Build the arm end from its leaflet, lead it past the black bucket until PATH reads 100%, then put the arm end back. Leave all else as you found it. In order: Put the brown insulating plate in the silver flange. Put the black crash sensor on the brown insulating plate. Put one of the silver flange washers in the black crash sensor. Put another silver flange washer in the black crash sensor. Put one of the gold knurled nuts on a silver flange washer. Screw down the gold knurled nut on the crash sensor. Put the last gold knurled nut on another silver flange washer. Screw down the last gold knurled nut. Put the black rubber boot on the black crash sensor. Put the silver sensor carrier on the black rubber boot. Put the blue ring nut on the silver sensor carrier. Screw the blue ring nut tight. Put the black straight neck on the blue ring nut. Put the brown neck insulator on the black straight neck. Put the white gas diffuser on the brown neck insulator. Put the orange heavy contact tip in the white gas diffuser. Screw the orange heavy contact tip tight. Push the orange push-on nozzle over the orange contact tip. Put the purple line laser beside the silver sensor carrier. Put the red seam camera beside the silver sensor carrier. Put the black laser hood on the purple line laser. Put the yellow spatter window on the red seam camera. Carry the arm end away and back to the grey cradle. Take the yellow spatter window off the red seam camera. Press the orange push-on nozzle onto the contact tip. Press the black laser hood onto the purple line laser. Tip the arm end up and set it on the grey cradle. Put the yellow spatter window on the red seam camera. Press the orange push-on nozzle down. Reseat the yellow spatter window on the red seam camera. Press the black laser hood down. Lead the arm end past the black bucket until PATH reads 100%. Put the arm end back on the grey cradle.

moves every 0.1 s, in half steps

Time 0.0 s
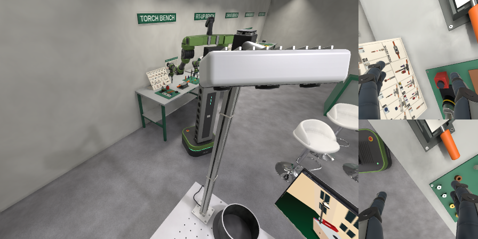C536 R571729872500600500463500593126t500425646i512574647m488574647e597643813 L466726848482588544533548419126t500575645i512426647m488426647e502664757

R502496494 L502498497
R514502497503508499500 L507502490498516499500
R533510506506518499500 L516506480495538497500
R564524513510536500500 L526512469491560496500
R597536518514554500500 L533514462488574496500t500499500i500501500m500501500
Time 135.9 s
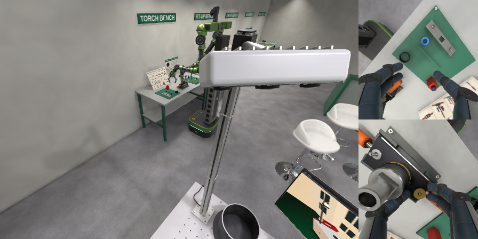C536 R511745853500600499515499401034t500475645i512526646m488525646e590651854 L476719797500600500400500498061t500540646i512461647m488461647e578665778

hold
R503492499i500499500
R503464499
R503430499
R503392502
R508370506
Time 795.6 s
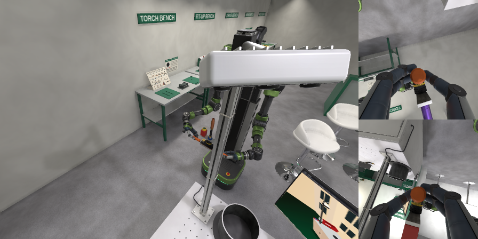C536 R542726495555547431561533572013t500484644i512513646m488516646e596697590 L595726448423546544438466429013t500516644i512488646m488483646e682697516

B506513514
hold
hold
hold
hold
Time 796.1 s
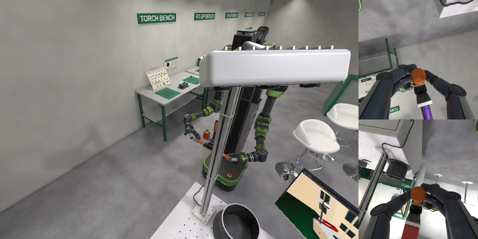C536 R544726489556547432560534573013t500484644i512513646m488516646e597697585 L599726444422547542440466428013t500516644i512489646m488483646e685697513

hold
hold
R515494513 L518496513
R528494529500500500500 L531494529
R541494546 L544494545
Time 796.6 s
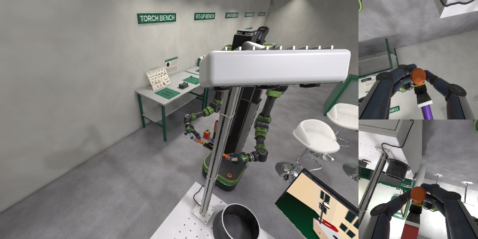C536 R546726490556547432560533573013t500484644i512513646m488516645e599697586 L601726444422547542440466428013t500516644i512488646m488483646e686697515

R552494555 L554492555
R555494558 L558494557
R558496557 L561494557
R551496553 L554496552
R544496545 L547496545
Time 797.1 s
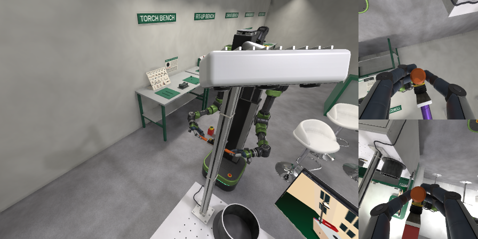C536 R556726500556547432560534573013t500484644i512513646m488516645e610697593 L611726455422547542440466428013t500516644i512489646m488483646e690697527

R530496533500498500500 L533496533
Lt500474487m500527487
hold
hold
hold
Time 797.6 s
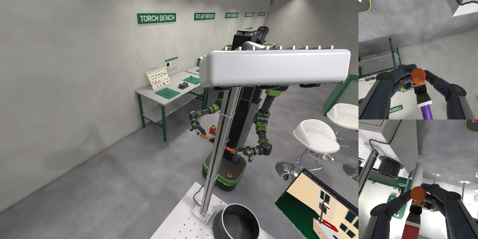C536 R559726504557547433559533574013t500484644i512513646m488516645e614696595 L615726459422547542440466428013t500516644i512489646m488483646e690696531

hold
R502494504 L503494502
hold
R503492507
hold
hold
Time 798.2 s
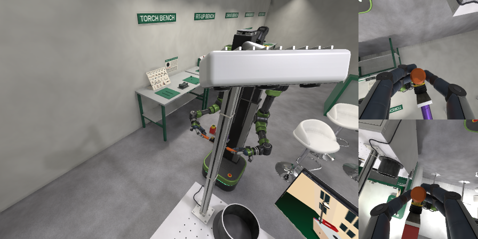C536 R560726504557547433559533574013t500484644i512513646m488516645e614696595 L615726459422547542440466428013t500516644i512489646m488483646e690696531

Rt500527486
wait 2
R501498503 L503496502
R501502503e500506500 L503502502e500506500
R501510503e500516500 L503510502e500516500
R502520504e500526500 L504520501e500526500
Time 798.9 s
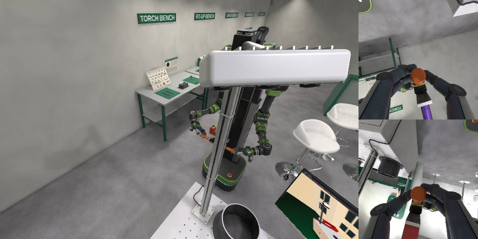C536 R560727504557547433559533574013t500484644i512513646m488516645e614697595 L615726459422547542440466428013t500516644i512489646m488483646e690697531

R502530504e500536500 L503530499e500536500
R502540504e500546500 L503540499e500546500
R501550503e498554499 L502550501e500554500
R501558503e498558499 L503560502e500558500
R501564503e498560499 L503564502e500558500
